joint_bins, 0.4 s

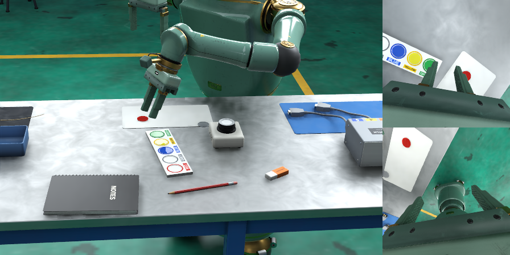R joints 139 19 -93 99 -97 114 -138, 462 -39 200, 0 0 -100, 0 -100 0, 110. L joints 103 35 -78 93 102 -95 65, 657 143 64, 38 -15 -91, -36 -93 0, 38. Torso joints 167. Camera 1820 1205 839, -70 -55 -46, -63 78 3

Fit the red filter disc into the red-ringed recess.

128 128 128 128 128 128 128 255 126 109 114 145 112 126 177 89 128
